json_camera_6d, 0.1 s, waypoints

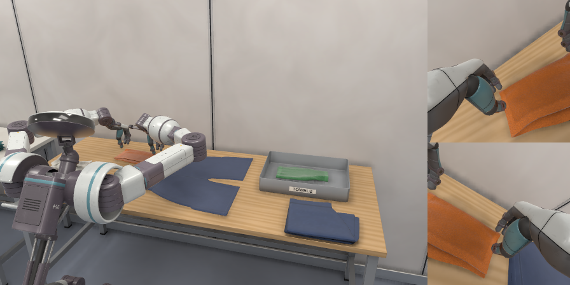R -349 42 2261, 3 91 42, 38 -40 83, 36, tips 21 30 153, 30 86 155, 5 87 155. L -566 5 2352, 4 90 42, -38 41 -83, 36, tips 22 -30 154, 30 -86 155, 6 -86 155. Base. Camera 1799, -2 -92 -40
{"right": {"position": [-0.349, 0.042, 2.261], "rotation": [-0.924, -0.134, 0.357, 0.381, -0.399, 0.834], "gripper": 0.036, "thumb": [0.021, 0.030, 0.153], "index": [0.030, 0.086, 0.155], "middle": [0.005, 0.087, 0.155]}, "left": {"position": [-0.566, 0.005, 2.352], "rotation": [0.924, 0.125, -0.361, -0.379, 0.407, -0.831], "gripper": 0.036, "thumb": [0.022, -0.030, 0.154], "index": [0.030, -0.086, 0.155], "middle": [0.006, -0.086, 0.155]}, "base": [0.000, 0.000, 0.000]}

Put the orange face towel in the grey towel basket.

{"right": {"position": [-0.347, 0.044, 2.267], "rotation": [-0.924, -0.134, 0.357, 0.381, -0.399, 0.834], "gripper": 0.036, "thumb": [0.021, 0.030, 0.153], "index": [0.030, 0.086, 0.155], "middle": [0.006, 0.087, 0.154]}, "left": {"position": [-0.565, 0.009, 2.358], "rotation": [0.924, 0.125, -0.361, -0.379, 0.407, -0.831], "gripper": 0.035, "thumb": [0.022, -0.030, 0.154], "index": [0.030, -0.086, 0.155], "middle": [0.006, -0.087, 0.154]}, "base": [0.000, 0.000, 0.000]}
